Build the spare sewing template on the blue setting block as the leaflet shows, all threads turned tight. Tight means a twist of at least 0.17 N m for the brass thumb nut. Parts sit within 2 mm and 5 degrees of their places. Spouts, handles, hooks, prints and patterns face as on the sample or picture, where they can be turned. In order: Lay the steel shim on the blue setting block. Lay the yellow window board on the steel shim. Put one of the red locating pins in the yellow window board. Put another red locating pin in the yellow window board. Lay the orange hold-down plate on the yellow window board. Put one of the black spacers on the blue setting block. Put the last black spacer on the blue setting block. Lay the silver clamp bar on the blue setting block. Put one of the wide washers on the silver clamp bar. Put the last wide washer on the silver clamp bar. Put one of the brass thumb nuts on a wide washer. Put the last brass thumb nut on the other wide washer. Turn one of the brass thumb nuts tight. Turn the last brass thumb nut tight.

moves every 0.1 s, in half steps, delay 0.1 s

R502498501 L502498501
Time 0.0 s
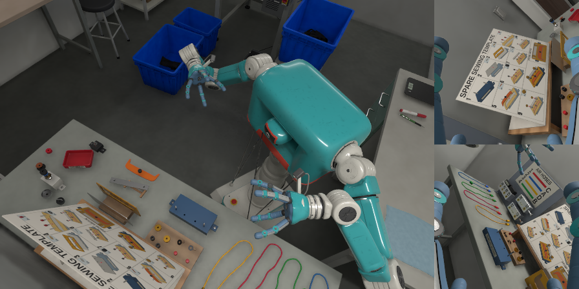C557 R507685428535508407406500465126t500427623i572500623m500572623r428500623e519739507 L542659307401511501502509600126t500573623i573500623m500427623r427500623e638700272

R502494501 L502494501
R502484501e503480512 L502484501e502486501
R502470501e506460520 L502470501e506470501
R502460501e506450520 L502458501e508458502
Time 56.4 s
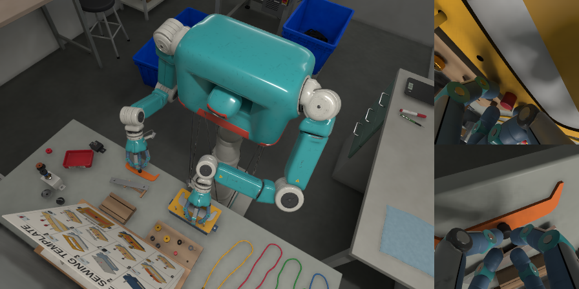C557 R443741377505587450510450414015t500486623i514500623m500514623r486500623e464722467 L502738321485577438518563575000t500477585i518500623m500482623r482500624e580705336

L501484502e499492491
L501480502r500500499
L501480502
L501486502i500500501
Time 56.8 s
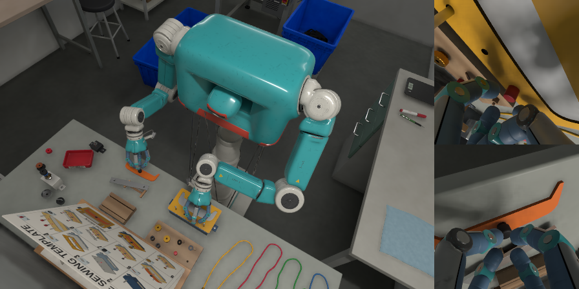C557 R443741377505587450510450414015t500486623i514500623m500514623r486500623e464722467 L502736322485577439518563575000t500477585i518500623m500482623r483500623e579704334

Lr499500500
hold
hold
Li491500500r509500500
hold
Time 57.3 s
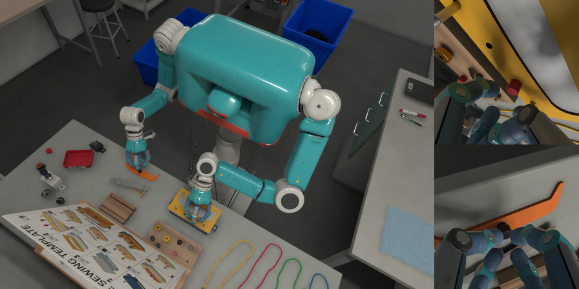C557 R443741377505587450510450414015t500486623i514500623m500514623r486500623e464722467 L502735322485577439518563575000t500477585i518500624m500482623r482500623e579704334

Li491500500r509500500
Li494500499r506500500
Li496500499
hold
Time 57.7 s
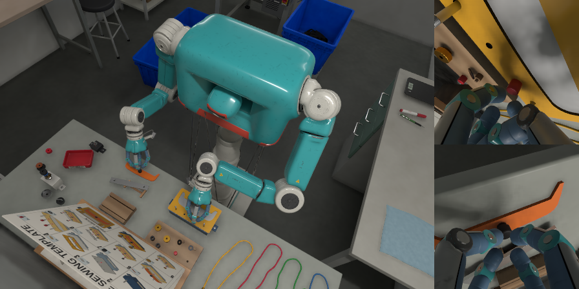C557 R443741377505587450510450414015t500486623i514500623m500514623r486500623e464722467 L502735322485577439518563575000t500477585i509500624m500482623r491500624e579704334

hold
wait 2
L500500500
L500504500
L500508500
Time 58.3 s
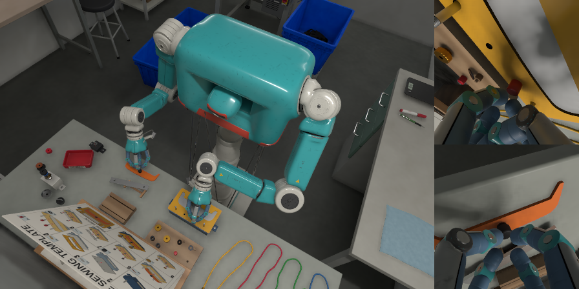C557 R443741377505587450510450414015t500486623i514500623m500514623r486500623e464722467 L502735322485577439518563575000t500477586i507500623m500482623r493500624e579704334

L501508502
L500510503
L500512503r501500499
L501512502
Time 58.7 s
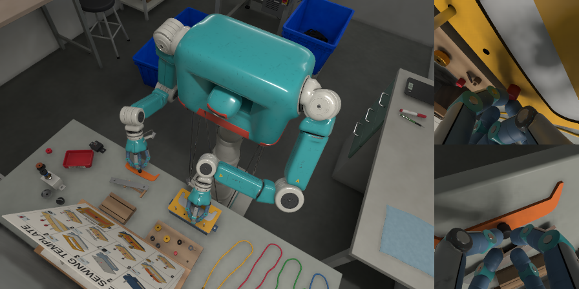C557 R443741377505587450510450414015t500486623i514500623m500514623r486500623e464722467 L502737321484577438518564575000t500477585i506500623m500482623r493500623e579704335

Li500500501
Li501500502r503500499
L501504502
L501500502i502500503r505500499
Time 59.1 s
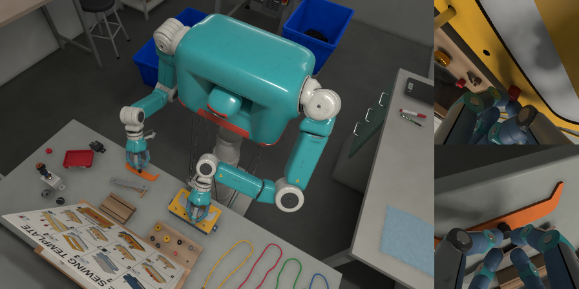C557 R443741377505587450510450414015t500486623i514500623m500514623r486500623e464722467 L502737322484577438518564575000t500477585i506500623m500482623r492500623e579705335

L501496502
L501496502i501500499r501500499
Li504500499r501500499
Li507500500r501500498
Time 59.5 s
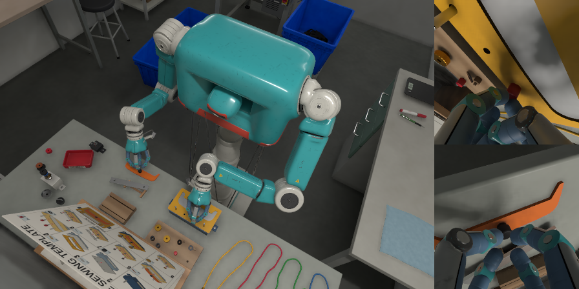C557 R443741377505587450509450414015t500486623i514500623m500514623r486500623e464722467 L502736322485577438518563575000t500477585i507500623m500482623r493500623e579704335

Li503500499
Li501500500r499500499
L501496502i509500500r491500500
Li509500500
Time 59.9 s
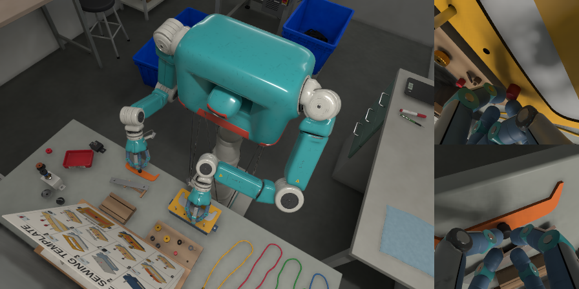C557 R443741377505587450510450414015t500486623i514500623m500514623r486500623e464722467 L502736322485577439518563575000t500477585i511500623m500482623r491500622e579704335

Li508500500r491500500
Lr492500501
hold
Li501500500
